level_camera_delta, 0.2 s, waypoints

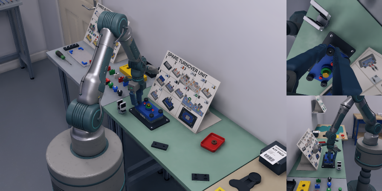R -57 1289 1746, -1 100 0, 58 0 82, 22. Base. Camera 2218, -1 58 81, 100 2 0

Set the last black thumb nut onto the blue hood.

R504501495499560499478 B500500500
